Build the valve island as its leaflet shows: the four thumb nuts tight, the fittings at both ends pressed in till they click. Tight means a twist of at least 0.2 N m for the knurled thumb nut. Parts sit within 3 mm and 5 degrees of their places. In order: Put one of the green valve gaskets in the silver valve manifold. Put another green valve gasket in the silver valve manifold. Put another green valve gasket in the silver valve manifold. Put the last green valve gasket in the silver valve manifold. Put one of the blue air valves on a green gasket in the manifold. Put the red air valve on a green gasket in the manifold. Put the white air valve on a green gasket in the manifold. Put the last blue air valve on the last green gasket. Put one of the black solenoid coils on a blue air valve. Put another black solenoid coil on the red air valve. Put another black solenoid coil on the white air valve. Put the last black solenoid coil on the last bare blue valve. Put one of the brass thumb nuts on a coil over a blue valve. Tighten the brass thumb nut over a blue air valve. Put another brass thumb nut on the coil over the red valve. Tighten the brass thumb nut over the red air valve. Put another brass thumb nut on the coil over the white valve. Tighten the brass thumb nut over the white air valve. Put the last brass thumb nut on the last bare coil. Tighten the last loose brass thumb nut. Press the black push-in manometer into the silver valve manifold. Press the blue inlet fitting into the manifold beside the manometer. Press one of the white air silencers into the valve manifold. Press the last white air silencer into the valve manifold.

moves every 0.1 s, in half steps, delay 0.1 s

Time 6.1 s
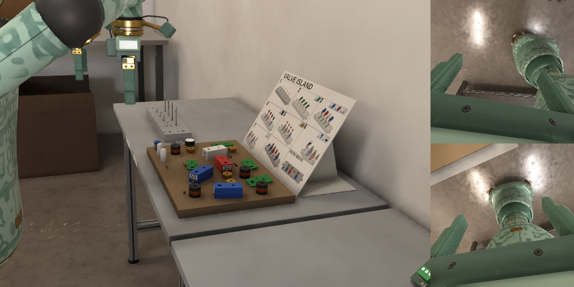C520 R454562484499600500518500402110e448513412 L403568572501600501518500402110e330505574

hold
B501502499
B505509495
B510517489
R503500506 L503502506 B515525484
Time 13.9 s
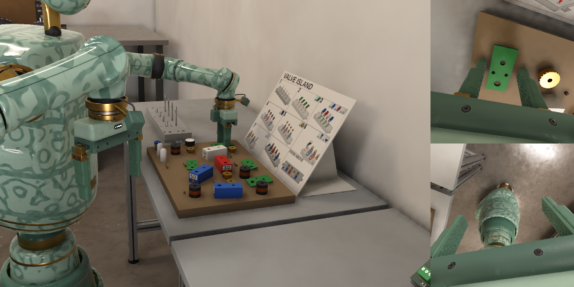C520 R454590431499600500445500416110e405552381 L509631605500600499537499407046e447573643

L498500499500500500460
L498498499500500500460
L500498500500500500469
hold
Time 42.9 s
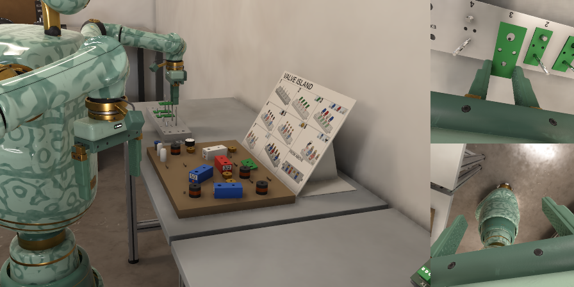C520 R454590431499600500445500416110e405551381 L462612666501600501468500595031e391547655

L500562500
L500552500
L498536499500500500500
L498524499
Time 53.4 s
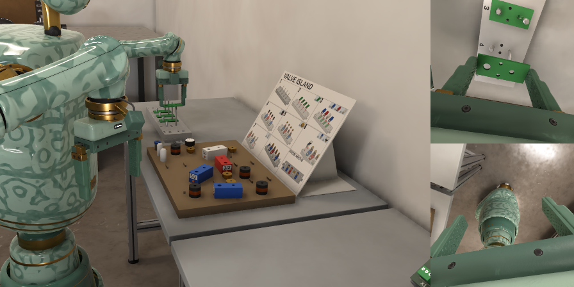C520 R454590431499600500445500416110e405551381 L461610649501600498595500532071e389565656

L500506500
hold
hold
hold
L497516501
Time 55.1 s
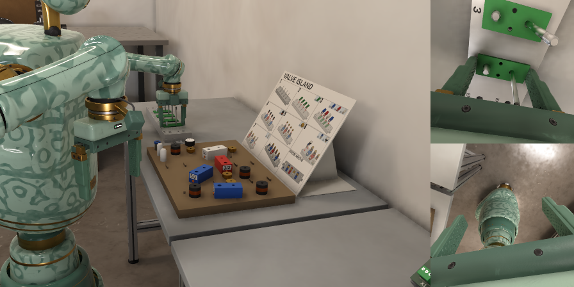C520 R454590431499600500445500416110e405551381 L461629649501600498595500532071e389568655

hold
hold
hold
L500496500
L500484500
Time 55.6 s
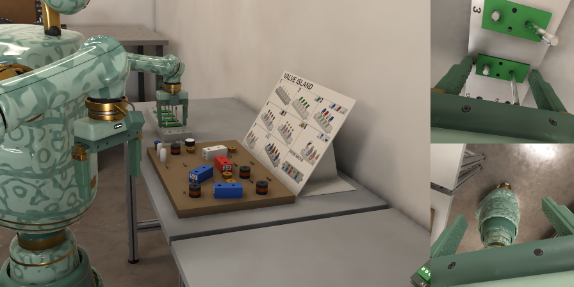C520 R454590431499600500445500416110e405551381 L461629649501600498595500532082e389568655

L500464500
L498434499e502492501
L501410496499502502500e505492503
L507412478499510502500
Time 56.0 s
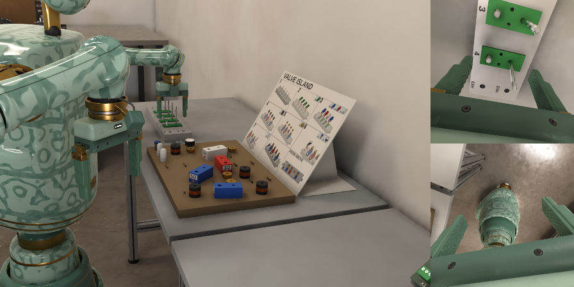C520 R454590431499600500445500416110e405552381 L461615648501600498595500532082e389567655

L515432455500518500463
L527462422500530500500
L539488394500542500500
L542504382499546502500
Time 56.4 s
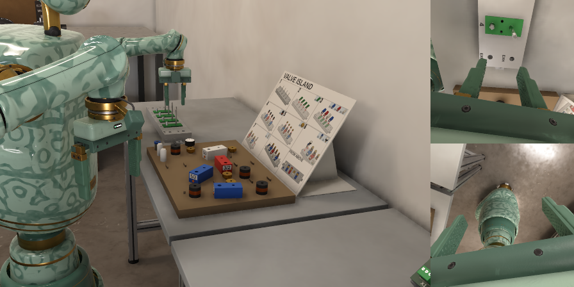C520 R454590431499600500445500416110e405552381 L467606632501600498599499510045e399562657

L543508380499544502500
L543510380498542499500
L542510379498540499500e616474481
L542510379498542499500e619470468
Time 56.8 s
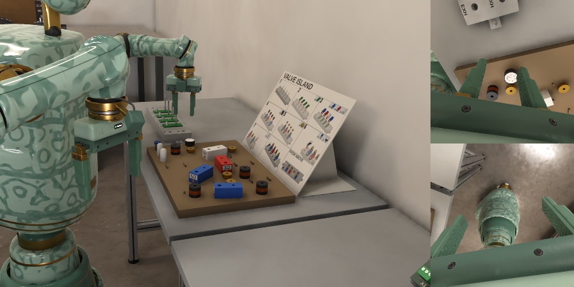C520 R454590431499600500445500416110e405551381 L477608606500600498598500478045e423556655

L544512378498544499500e625470453
L544512378498544499500
L543510380499544497500
L543510380498544496500
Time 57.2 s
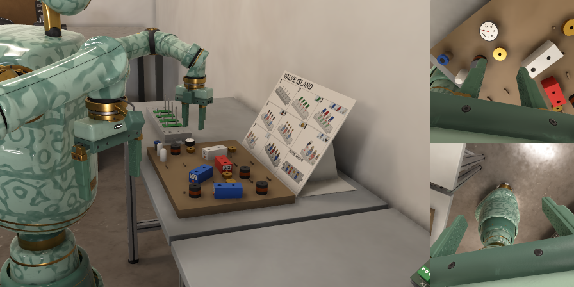C520 R454590431499600500445500416110e405552381 L487611580499600499585500447045e450551642

L543512377497544498500
L544512378498544499500
L544512378499544497500
L543512380499544497500
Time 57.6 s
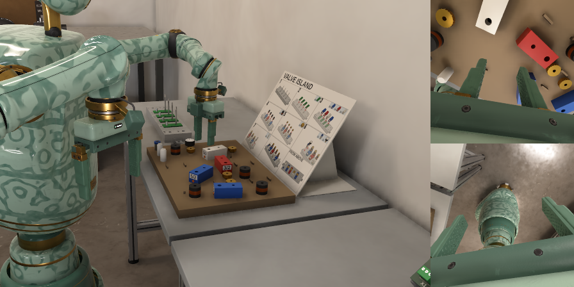C520 R454590431499600500445500416110e405552381 L496613553499600499563500422045e471551620

L543510380499544497500
L543512380499544497500
L546512379498544496500e534532383
L543510387498542496500
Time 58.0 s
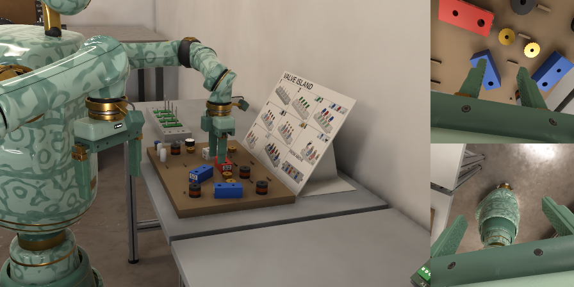C520 R454590431499600500445500416110e405552381 L505616530499600500537500407045e480553601

L537508400499538497500
L527506427499528497500
L517504456499516497500
L509502479
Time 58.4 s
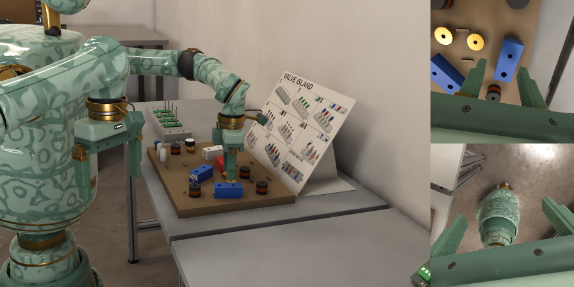C520 R454590431499600500445500416110e405551381 L512618510500600500513500401045e483559576

L503500495498502499500
hold
hold
L499510502
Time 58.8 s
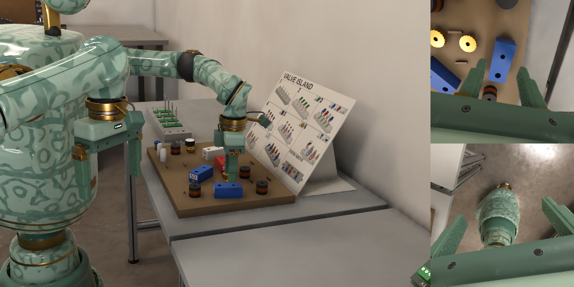C520 R454590431499600500445500416110e405551381 L512618509500600500512500401045e483559575

L499522502501502498500
L499534502
L499542502
L499534502
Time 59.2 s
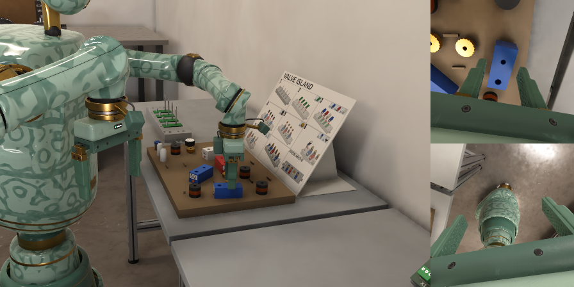C520 R454590431499600500445500416110e405552381 L512625510500600500511500401045e483564575

L497522501
hold
L500502500
hold
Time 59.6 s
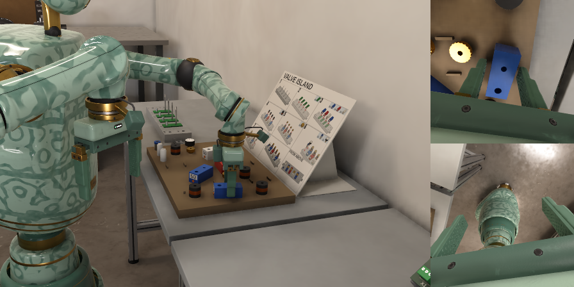C520 R454590431499600500445500416110e405552381 L512628510501600500511500401045e482566575

L499500502498500499460
L497498501498500499460
L497498501500500500460
L500498500500500500490
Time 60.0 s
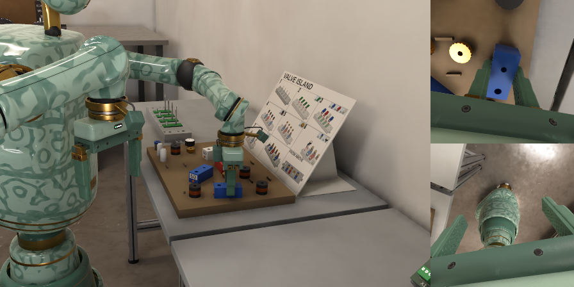C520 R454590431499600500445500416110e405552381 L512628510501600499511499401031e482566576

L500498500500500500490
L500498500500500500490
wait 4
L499484502
L498466503
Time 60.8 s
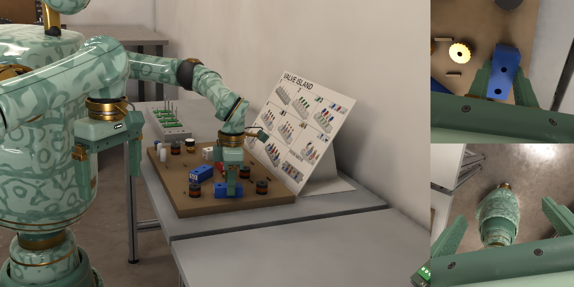C520 R454590431499600500445500416110e405552381 L512628510501600500511500401031e482565576

L494444513
L490430527
L478444562501498503500
L468468596501496503500
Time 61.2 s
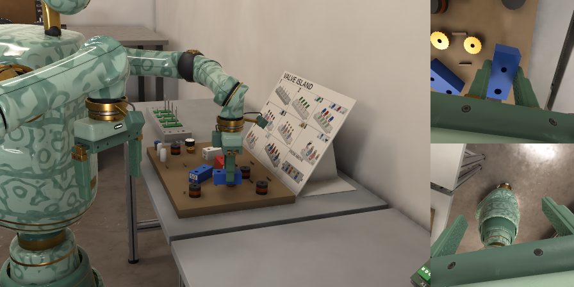C520 R454590431499600501445500416110e405552381 L510615514501600499511499401031e483557584

L460482615500496500500
L458488618502496501500e469494619
L457488620501496503500
L457488620501496503500
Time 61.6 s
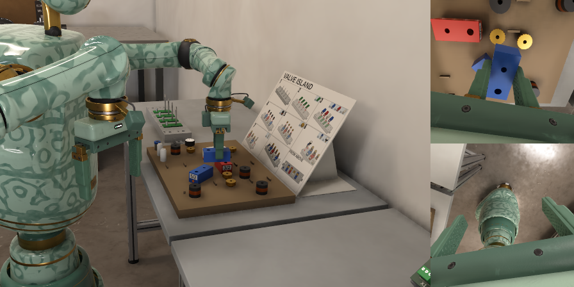C520 R454590431499600501445500416110e405551381 L502612539502600499514499401031e476555611

L457486620502496501500
L457486620503496502500
L457488620503494502500
L458488621
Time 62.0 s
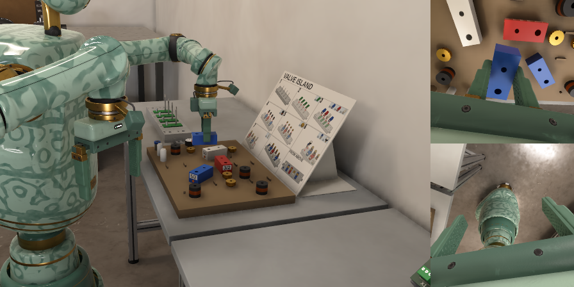C520 R454590431499600501445500416110e405551381 L493609565502600499517499401031e460553634

L458488621502496501500
L457488620
L457488620502496501500
L458488618502494501500
